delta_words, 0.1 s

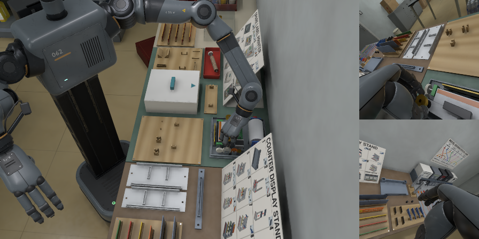R -348 648 331, 0 100 0, 65 0 -76, 96, tips 17 -13 122, 29 106 123, 6 107 125, -18 107 121. L 154 1036 745, 5 100 5, 68 -7 73, 17, tips 17 -30 123, 25 -65 124, 6 -62 124, -14 -42 57. Base. Camera 1125, -4 77 64, 100 5 0

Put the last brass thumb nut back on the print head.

R right 0 L down 4 tipaway 0 close 15t501482494i499509497m500510496r500501500 B500500500
